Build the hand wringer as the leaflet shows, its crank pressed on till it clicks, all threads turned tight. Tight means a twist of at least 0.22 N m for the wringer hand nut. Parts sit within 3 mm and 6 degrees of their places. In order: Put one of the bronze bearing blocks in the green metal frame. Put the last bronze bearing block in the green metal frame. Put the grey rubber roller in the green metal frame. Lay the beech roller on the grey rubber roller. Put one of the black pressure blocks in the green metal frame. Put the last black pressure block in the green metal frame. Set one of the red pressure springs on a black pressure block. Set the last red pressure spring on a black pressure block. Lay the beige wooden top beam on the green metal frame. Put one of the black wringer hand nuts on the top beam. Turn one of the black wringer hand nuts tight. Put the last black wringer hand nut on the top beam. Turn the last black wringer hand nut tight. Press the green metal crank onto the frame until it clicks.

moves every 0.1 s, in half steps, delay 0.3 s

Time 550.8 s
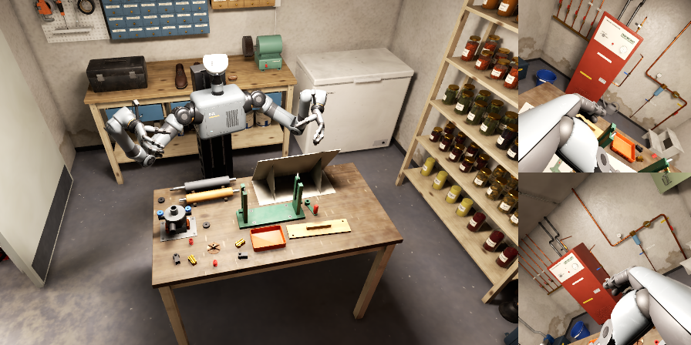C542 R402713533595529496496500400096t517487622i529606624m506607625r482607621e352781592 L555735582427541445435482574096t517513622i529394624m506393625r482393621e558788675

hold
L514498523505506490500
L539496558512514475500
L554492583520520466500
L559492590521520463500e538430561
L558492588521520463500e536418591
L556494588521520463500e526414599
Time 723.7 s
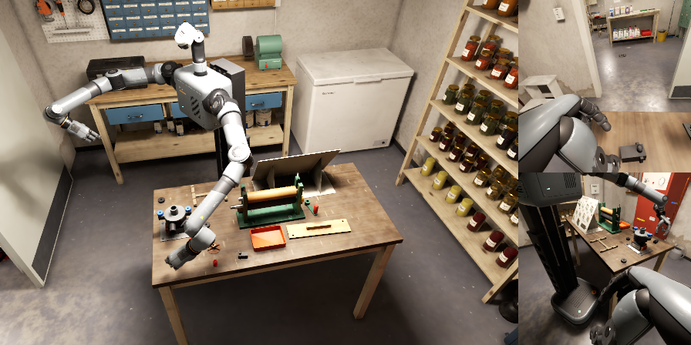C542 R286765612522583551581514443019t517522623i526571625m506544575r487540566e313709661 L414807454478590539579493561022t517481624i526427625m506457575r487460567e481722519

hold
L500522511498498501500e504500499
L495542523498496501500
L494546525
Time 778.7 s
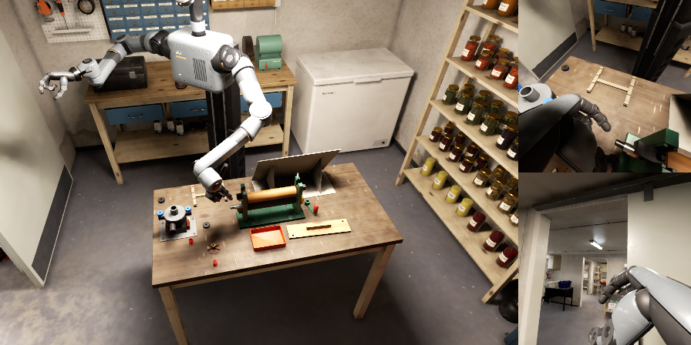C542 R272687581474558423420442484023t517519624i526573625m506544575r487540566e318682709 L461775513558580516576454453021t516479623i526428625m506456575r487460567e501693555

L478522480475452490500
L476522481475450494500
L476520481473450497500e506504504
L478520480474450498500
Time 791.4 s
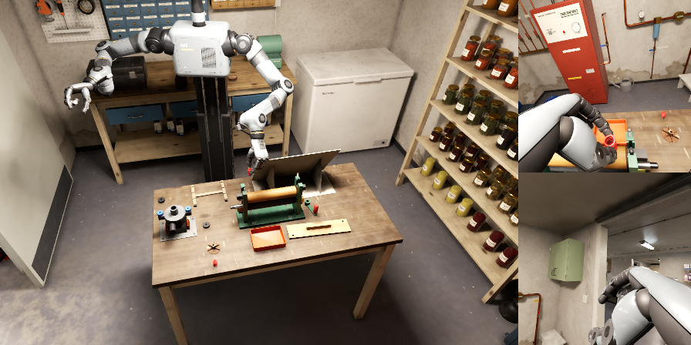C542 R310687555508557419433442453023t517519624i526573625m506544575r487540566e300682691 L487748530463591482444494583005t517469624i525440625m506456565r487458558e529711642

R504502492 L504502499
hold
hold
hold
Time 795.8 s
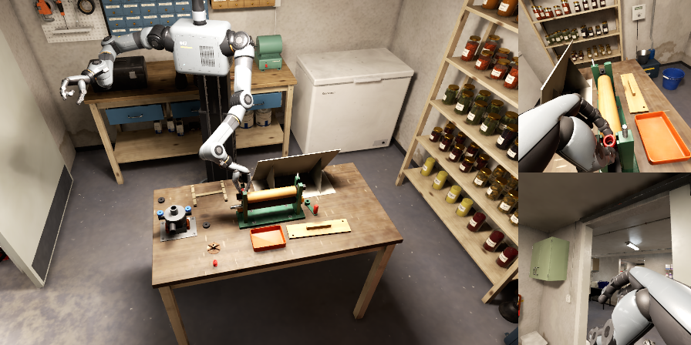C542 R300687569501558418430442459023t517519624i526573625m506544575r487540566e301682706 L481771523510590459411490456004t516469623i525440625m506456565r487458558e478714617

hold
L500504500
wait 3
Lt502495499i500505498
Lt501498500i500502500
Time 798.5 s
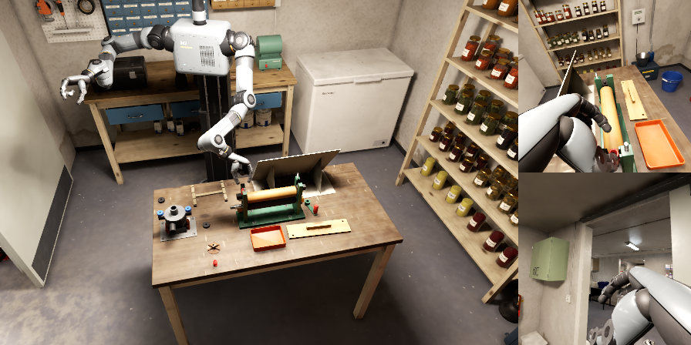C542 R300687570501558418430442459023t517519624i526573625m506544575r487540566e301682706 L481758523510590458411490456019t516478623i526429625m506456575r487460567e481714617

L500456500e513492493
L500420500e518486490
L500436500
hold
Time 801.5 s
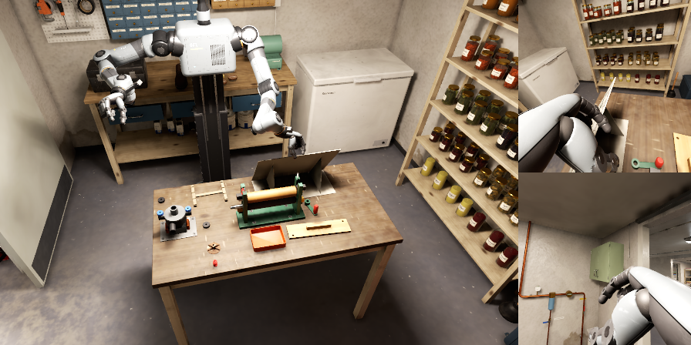C542 R360687530532558425451442435023t517519624i526573625m506544575r487540566e308682657 L544747557525590465434490426019t516478623i526429625m506456575r487460567e511712643

R516502490 B541502562
R509500497 B546503569
B550503573
B552504576
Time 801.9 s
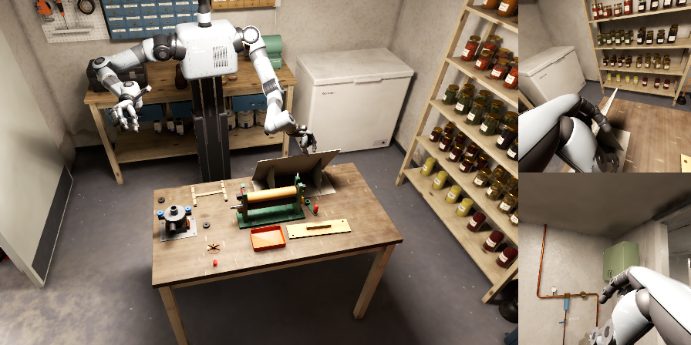C542 R381687513541557429458442430023t517519624i526573625m506544575r487540566e317682633 L562746560529590469443490419019t516478623i526429625m506456575r487460567e520712642

L503500501 B552504576
B550504575
B548503570
L499498504 B544503564
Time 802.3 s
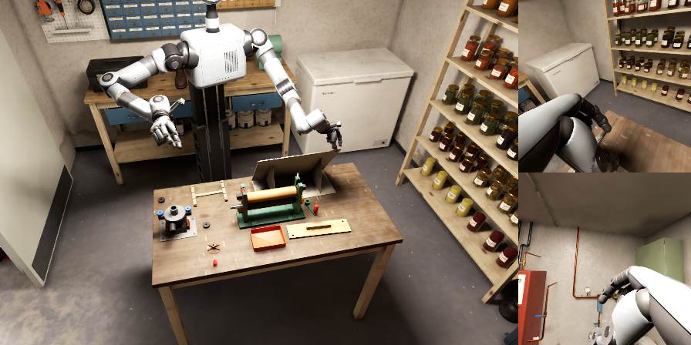C542 R431687487555558439475442422023t517519624i526573625m506544575r487540566e341682590 L596746573535590476462490408019t516478623i526429625m506456575r487460567e537712644

B539502556
B532502547
L494496502 B524501535
R492498503 B515501522
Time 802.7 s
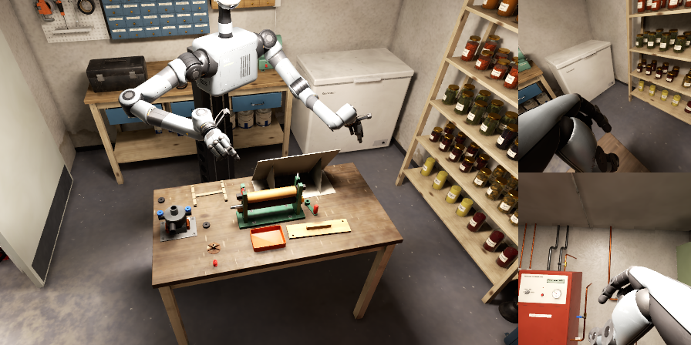C542 R484687473566558453492442419023t517519624i526573625m506544575r487540566e373682554 L627747592539591484483490402019t516478623i526429625m506456575r487460567e553712649

R491496503 L494496500 B507501510
R486496503 L491494499
hold
hold
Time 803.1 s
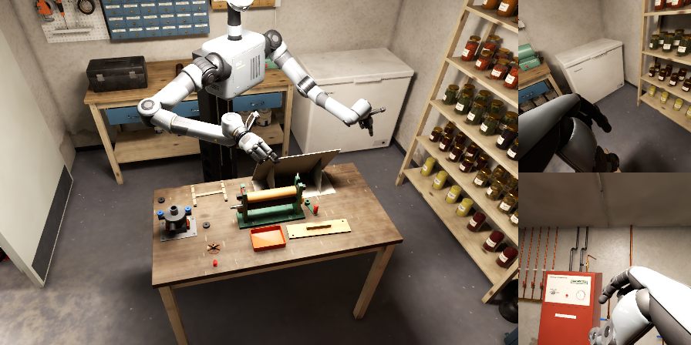C542 R512687470571558460502442418023t517519624i526573625m506544575r487540566e393682538 L641747605541591489494490401019t516478623i526429625m506456575r487460567e561712653

hold
hold
hold
hold
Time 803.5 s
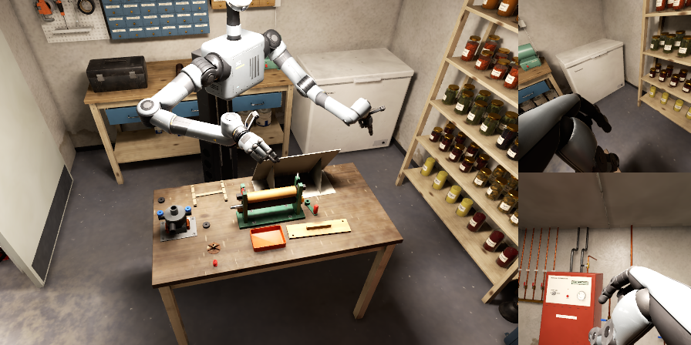C542 R511687470572557461501442418023t517519624i526573625m506544575r487540566e393682538 L640746605541590489494490401019t516478623i526429625m506456575r487460567e561712652

hold
hold
R450498490514514504500t500501500
R402498481529530509500t500503500i500498500
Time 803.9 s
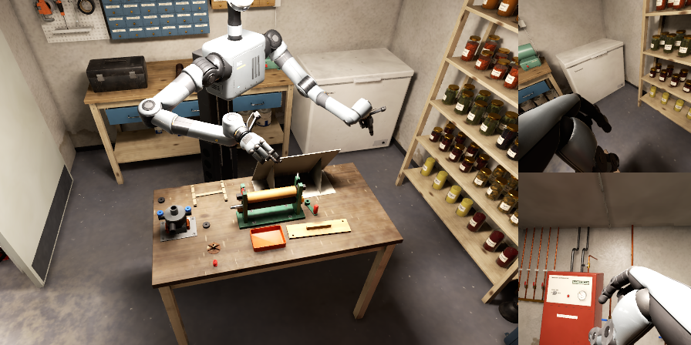C542 R512687470572558461502442418023t517519624i526573625m506544575r487540566e393682538 L641747605541591489494490401019t516478623i526429625m506456575r487460567e561712653

R383498480536534513500t500509499i499493499m500500498r500500498
R381498480539532514500t500502500i500499500m500500499r500500501
R380504478539528514500t499498500m500500501r500500501e464474538
R385518474538526512500i500504501m500500501e471482533
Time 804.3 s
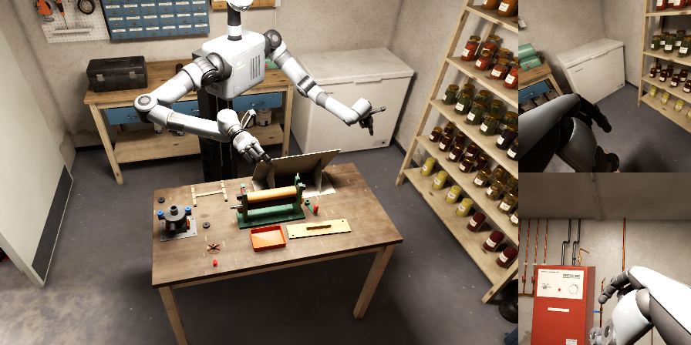C542 R502687468566564460495451413022t517520624i526572625m506544575r487540566e388677541 L641747605541590489494490401019t516478623i526429625m506456575r487460567e561712653

R405550476533522510500e480492526
R426582481526516508500t500499500
R444606486519512506500
R461616490515508505500e495512510
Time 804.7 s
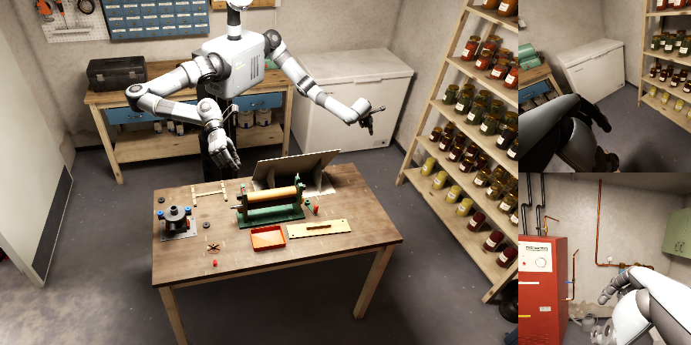C542 R476688463552579467479475406020t517521623i526571625m506544575r487540567e380672549 L640746606541590489494490401019t516478623i526429625m506456575r487460567e561712653

R472618493510506503500e501518504
R477620495507504502500e503524503
R480620497507504502500
R482620496507504502500
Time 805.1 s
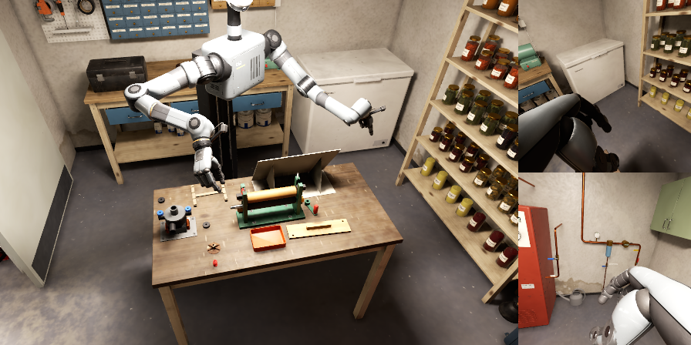C542 R463710460545586476471489405021t517521623i526572625m506544575r487540567e378674553 L641746605541590489494490401019t516478623i526429625m506456575r487460567e562712653

R481622494507502502500e515546499
R479622495509502501500e518548498
R479620495509504501500e522556501
R480620497507504502500e527562503
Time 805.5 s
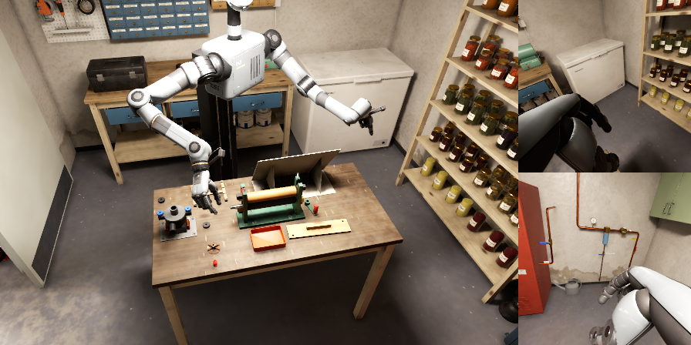C542 R458736459543588479468493405021t517521623i526572625m506544575r487540567e380681553 L641747605541590489494490401019t516478623i526429625m506456575r487460567e561712653

R482620496507502502500e531562504
R482620496506502500500e535564505
R479620495506504500500e542564504
R479620495507504502500e547562502
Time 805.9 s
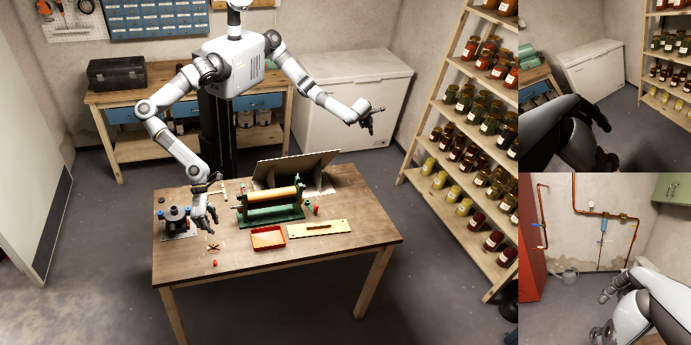C542 R454762458542589484466499406021t517521623i526572625m506544575r487540567e384693553 L641747605541590489494490401019t516478623i526429625m506456575r487460567e561712653

R479618495507504502500e556560502
R482610496505504502500e559556499
R489570500e542534498
Re515512501
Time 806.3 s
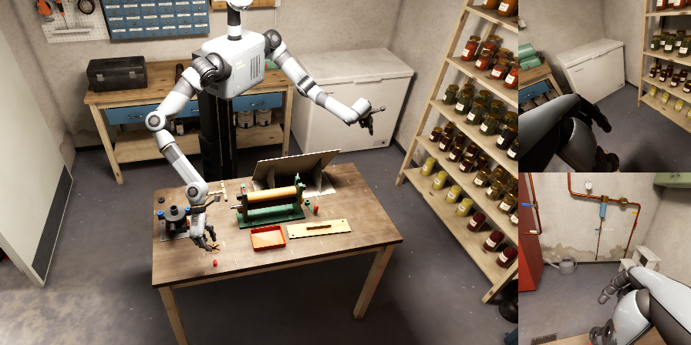C542 R450788457541590488465504407021t517521623i526572625m506544575r487540567e393706554 L641746605541590489494490401019t516478623i526429625m506456575r487460567e561712653

R498500501500500500500
hold
hold
hold
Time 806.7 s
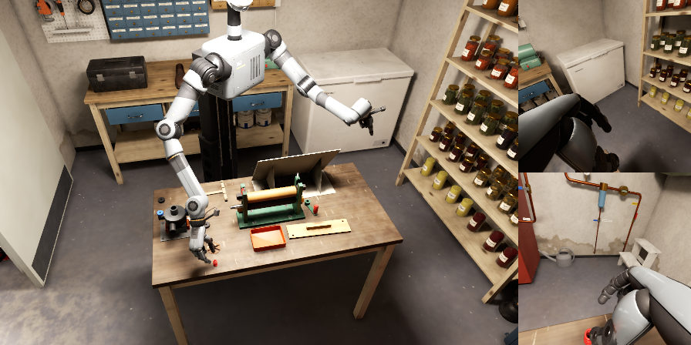C542 R448804457540591490463506407021t517521623i526572625m506544575r487540567e402714554 L641747605541590489494490401019t516478623i526429625m506456575r487460567e561712653

hold
R499500498
hold
hold
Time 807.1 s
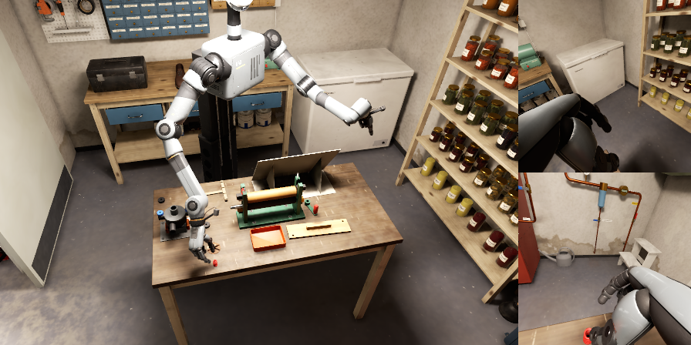C542 R447804457540591490463506407021t517521623i526572625m506544575r487540567e402714554 L641747605541590489494490401019t516478623i526429625m506456575r487460567e561712653

hold
R502520512
R503538522
R508546516
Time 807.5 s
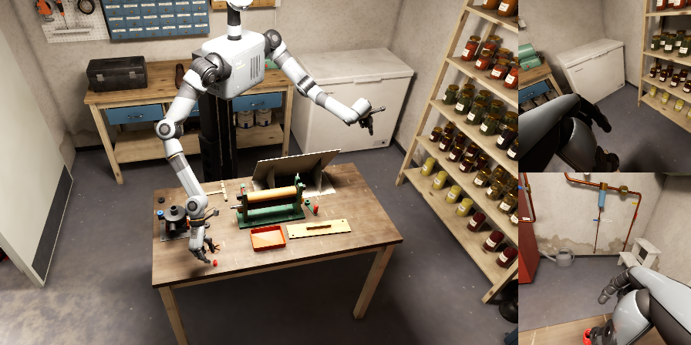C542 R447804457540591490463506407021t517521623i526572625m506544575r487540567e402714553 L641747605541590489494490401019t516478623i526429625m506456575r487460567e561712653

R514542504
R515538499
R512532498
R506518498
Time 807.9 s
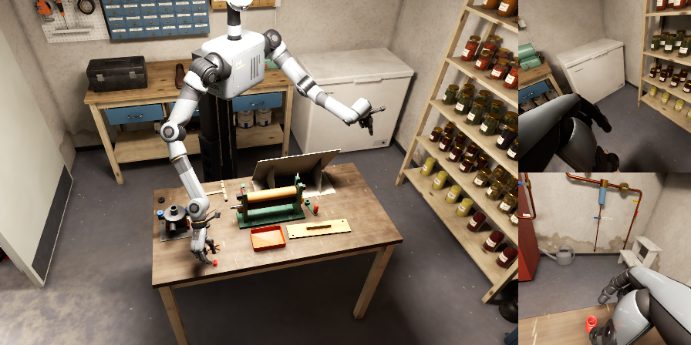C542 R448812460540591490463506407021t517521623i526572625m506544575r487540567e405718556 L641746606541590489494490401019t516478623i526429625m506456575r487460567e561712653

hold
hold
hold
R500500500t500503500i500497500
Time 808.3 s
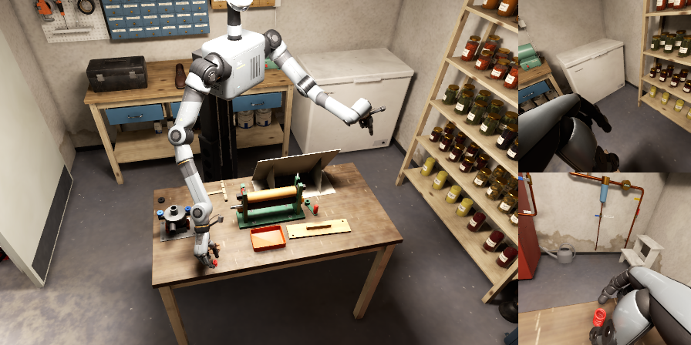C542 R450817460540591490463506407021t517521623i526572625m506544575r487540567e413722556 L641747605541590489494490401019t516478623i526429625m506456575r487460567e561712653

Rt500505500i499495500
Rt500505500i499495500
Rt500504500i499494500
Rt500504500i499494500
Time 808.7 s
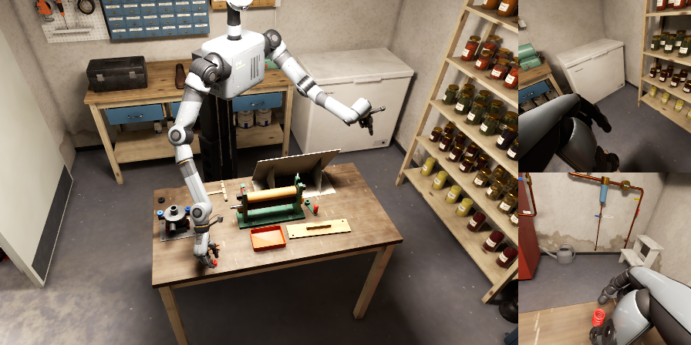C542 R450817460540591490463506407019t517522623i526571625m506544575r487540567e413722556 L641747606541590489494490401019t516478623i526429625m506456575r487460567e561712653

Rt500504500i499494500
Rt500504500i499494500
Rt500504500i499494500
Rt500499500i500497500
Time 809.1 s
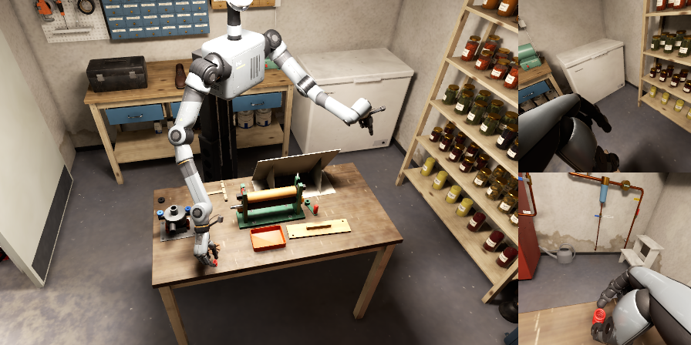C542 R450817460540591490463506407010t517527624i525564625m506544575r487540567e413722556 L641747605541590489494490401019t516478623i526429625m506456575r487460567e561712653

Rt501504499i500495498m500500499r500500499
Rt501507498i500493497m500500497r500500497
Ri500495497
Rt501508498i500494498m500500497r500500497
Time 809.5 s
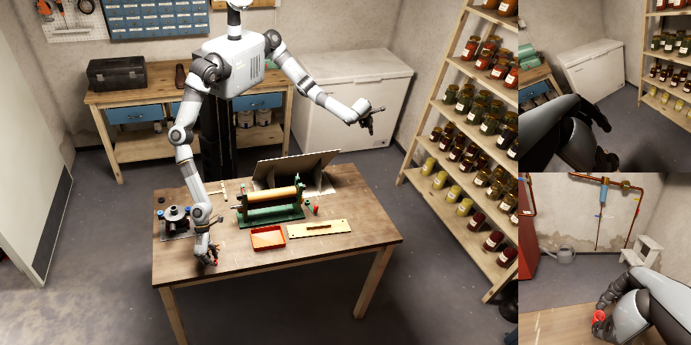C542 R450817460540591490463506407007t517528624i525560626m506544575r487540567e413722556 L641747605541590489494490401019t516478623i526429625m506456575r487460567e561712653

Rm500500497r500500497
Rm500500497r500500497
Rm500500497r500500497
R500496500
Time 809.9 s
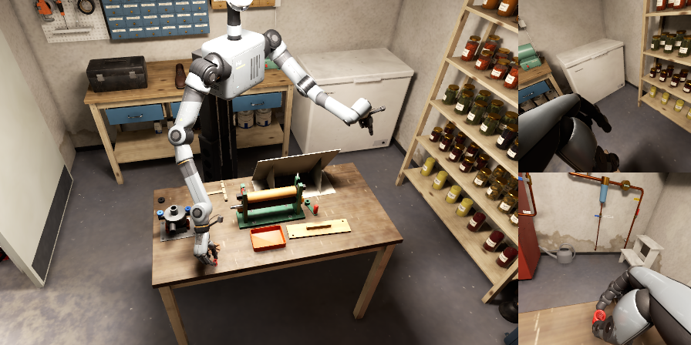C542 R450817460540591490463506407005t517530623i525559625m506544571r487540563e413722556 L641747605541590489494490401019t516478623i526429625m506456575r487460567e561712653

R500484500m500500497r500501498
R497468499
R497448499
R499438503m500501499r500501499
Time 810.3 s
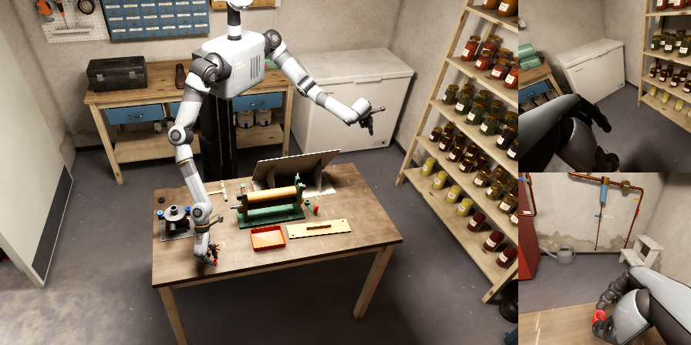C542 R450817460540591490463506407005t517530623i525559625m506544568r487541560e413722556 L641747605541590489494490401019t516478623i526429625m506456575r487460567e561712653

R501456502
hold
hold
hold
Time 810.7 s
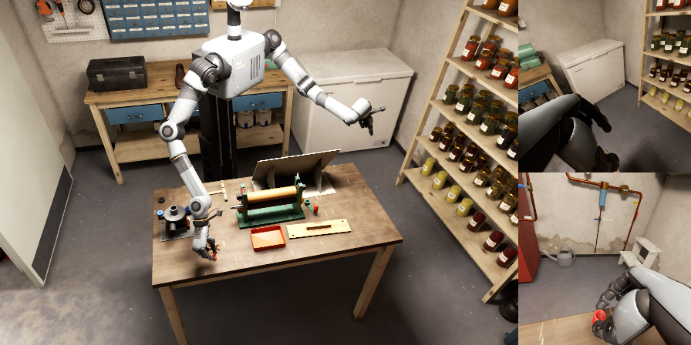C542 R450806460540591490463506407005t517530623i525559625m506545566r487542559e404717556 L641747605541590489494490401019t516478623i526429625m506456575r487460567e561712653

hold
hold
R499498503
hold
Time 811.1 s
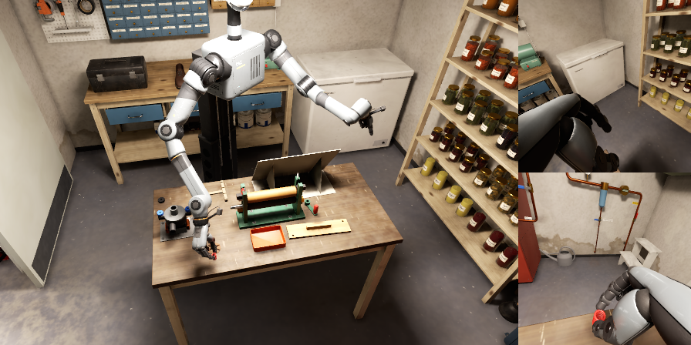C542 R450805459540591490463506407006t517530623i525559625m506545565r487542558e403716556 L641747605541590489494490401019t516478623i526429625m506456575r487460567e561712653

R501500502
hold
hold
hold
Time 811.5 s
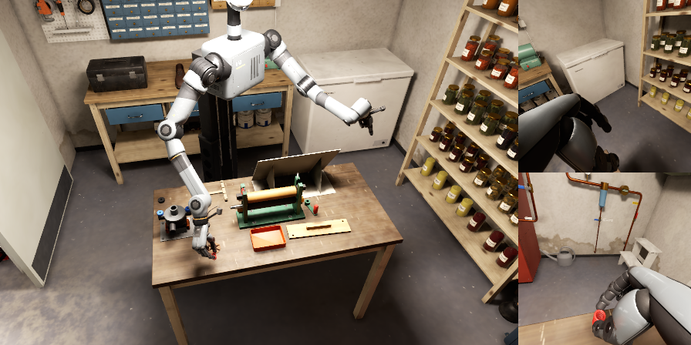C542 R450805460540591490463506407006t517530623i525559625m506545565r487542558e403716556 L641747606541590489494490401019t516478623i526429625m506456575r487460567e561712653

R536478530503484501500
R573458557504468501500e458460489
R588450569504460499500e459450480
R589452573506458498500
R591452572506458500500
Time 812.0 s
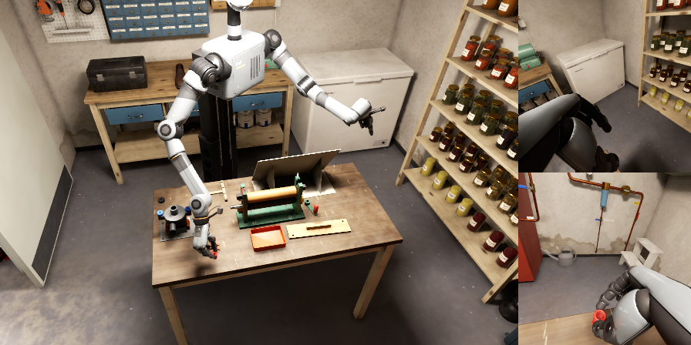C542 R453804462540591492467507406006t517530623i525559625m506545565r487542558e401715556 L641747605541590489494490401019t516478623i526429625m506456575r487460567e561712653

R592450570504456501500
R590450568504454499500
R590450568504452499500
R592450570502450499500e516444443
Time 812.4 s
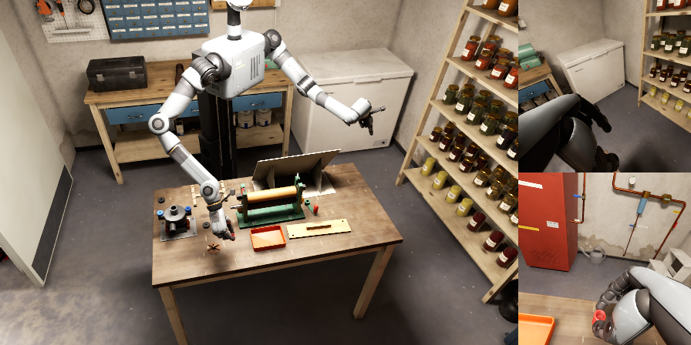C542 R472793478541591507496510401006t517530623i525559625m506545565r487542558e394705551 L641746606541590489494490401019t516478623i526429625m506456575r487460567e561712653

R592450570502450499500
R590450570502448499500
R590450570501446497500
R592450570499444498500
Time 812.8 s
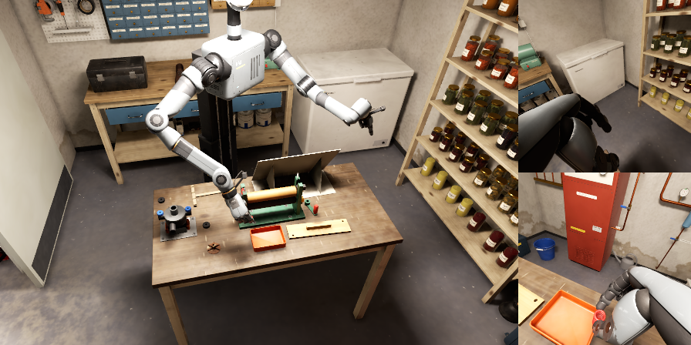C542 R491783493536591522530511405006t517530623i525559625m506545565r487542558e395695542 L641747605541590489494490401019t516478623i526429625m506456575r487460567e561712653

R591448568499444498500
R591448568497442497500
R590450568496442495500
R590450568496442495500
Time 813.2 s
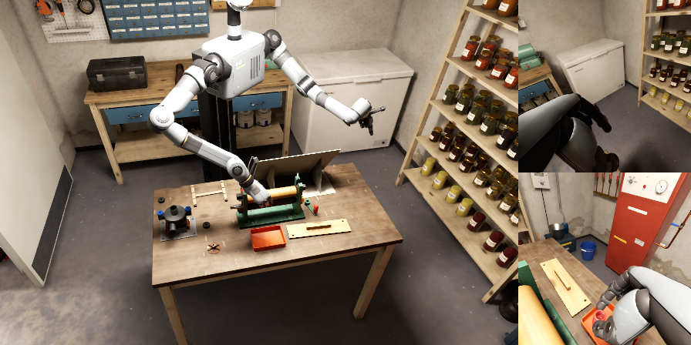C542 R510773509525590535564511424006t517530623i525559625m506545565r487542558e404686531 L641747605541590489494490401019t516478623i526429625m506456575r487460567e561712653

R587452567496444495500
R584456566496444495500
R579466561496448495500
R553496543497464497500
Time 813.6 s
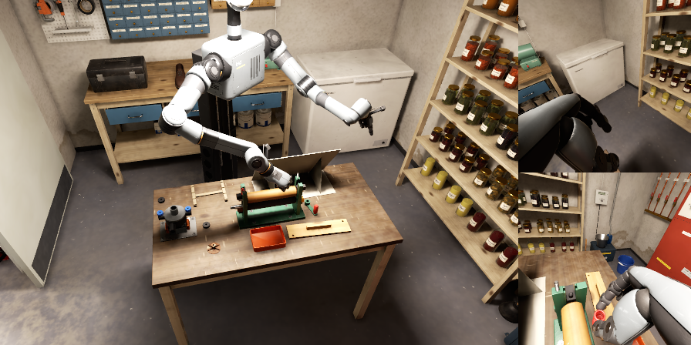C542 R529762524512591540590507457006t517530623i525559625m506545565r487542558e419680522 L641747605541590489494490401019t516478623i526429625m506456575r487460567e561712653

R524526521497482499500
R505526507
hold
R497500499
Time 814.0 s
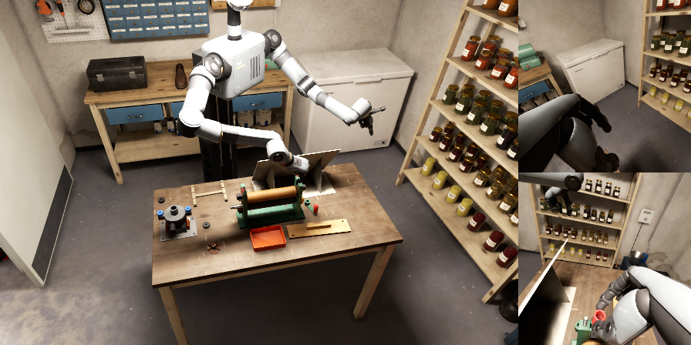C542 R544756536501592540600503491006t517530623i525559625m506545565r487542558e435681518 L641747606541590489494490401019t516478623i526429625m506456575r487460567e561712653

hold
hold
hold
R502500499
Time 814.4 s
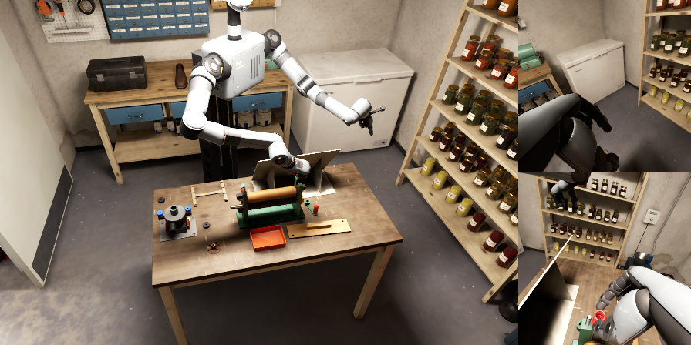C542 R545760537500592540600503494006t517530623i525559625m506545565r487542558e437683519 L640746605541590489494490401019t516478623i526429625m506456575r487460567e561712653

hold
hold
hold
hold
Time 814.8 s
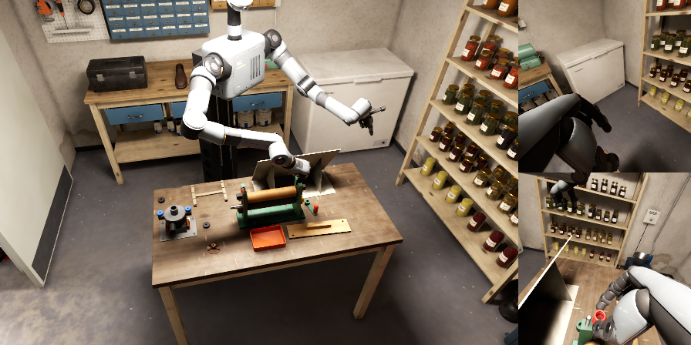C542 R545760537500592540600503494006t517530623i525559625m506545565r487542558e437683519 L641747605541590489494490401019t516478623i526429625m506456575r487460567e561712653

R506504492503500501500
R509510484e516500498
R507516489
R503524497
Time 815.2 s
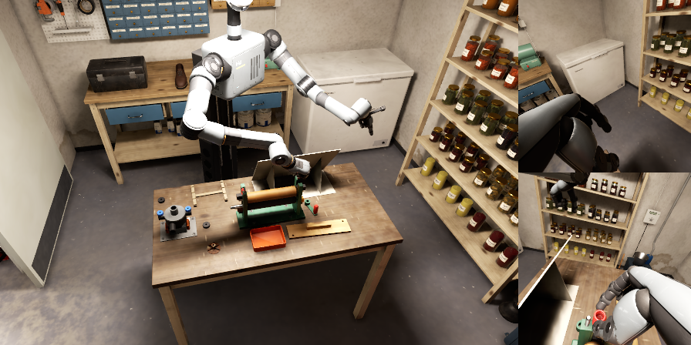C542 R545760537500592540600503494006t517530623i525559625m506545565r487542558e437683519 L641747605541590489494490401019t516478623i526429625m506456575r487460567e561712653

R500528500
R498526501
R498524501
R500522500
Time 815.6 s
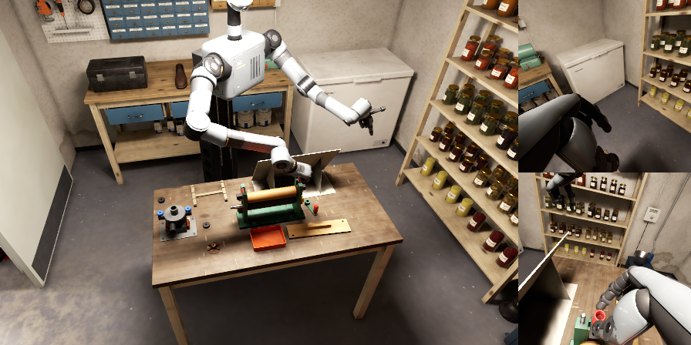C542 R546764535499591541600503494006t517530623i525559625m506545565r487542558e440684519 L641747605541590489494490401019t516478623i526429625m506456575r487460567e561712653

R500518500
R500514500
R500508500
hold
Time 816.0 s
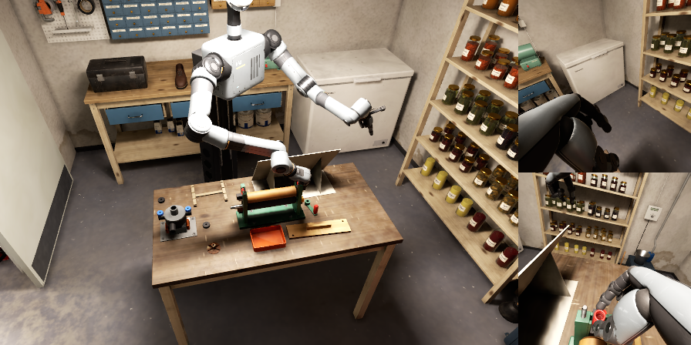C542 R546769535499591541600503494006t517530623i525559625m506545565r487542558e441687520 L641747605541590489494490401019t516478623i526429625m506456575r487460567e561712653

hold
hold
hold
R500504500
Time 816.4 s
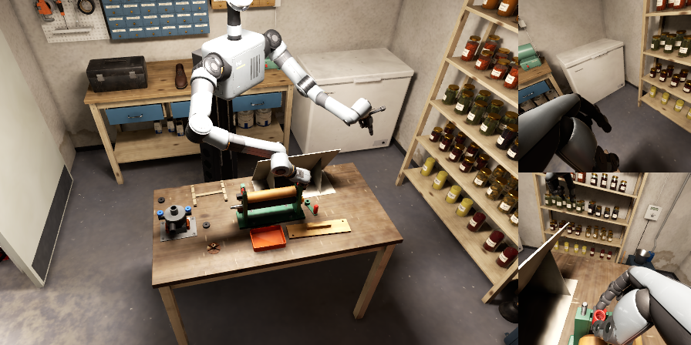C542 R546771535500591541600503494006t517530623i525559625m506545565r487542558e441688520 L641747605541590489494490401019t516478623i526429625m506456575r487460567e561712653

R500510500
hold
hold
hold
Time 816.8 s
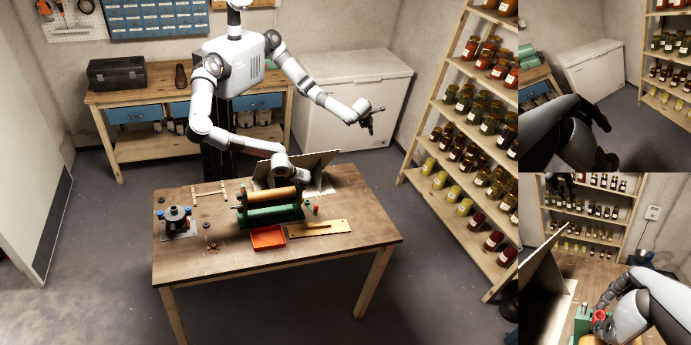C542 R546771535500591541600503494006t517530623i525559625m506545565r487542558e441689520 L641747605541590489494490401019t516478623i526429625m506456575r487460567e561712653

Rt501503499i500496499
Rt500499500i500499500
Ri500501500
Rt500498500i500502500
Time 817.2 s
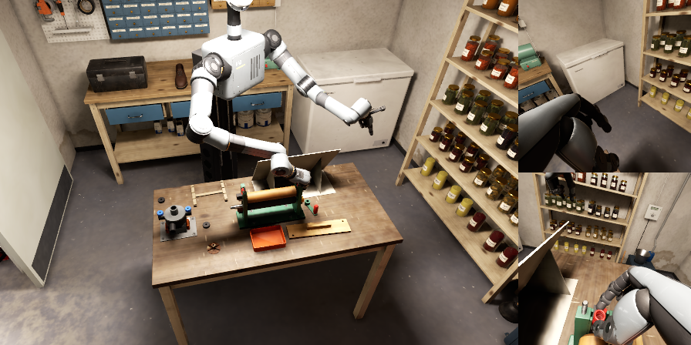C542 R546772535500591541600503494005t517530623i525559625m506545565r487542558e442689520 L641747606541590489494490401019t516478623i526429625m506456575r487460567e561712653

Rt500498500i500503500
Rt500497500i500503500
Rt500493500i501509500m500499503r500499503
Rt500495500m500500505r500499505
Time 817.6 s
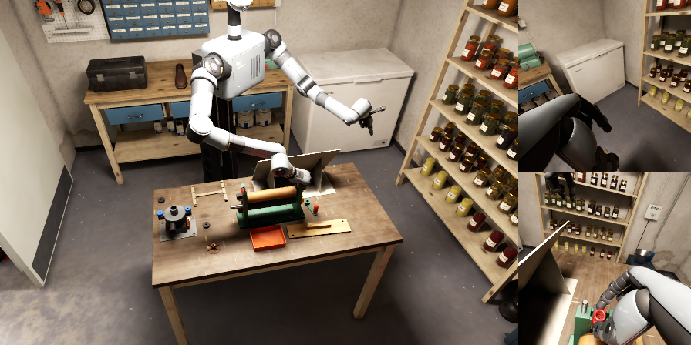C542 R546772535499591541600503494008t517528623i525561625m506545565r487542558e442689520 L641747605541590489494490401019t516478623i526429625m506456575r487460567e561712653

Rm500500506r500499505
Rm500500506r500499505
hold
Rm500499503
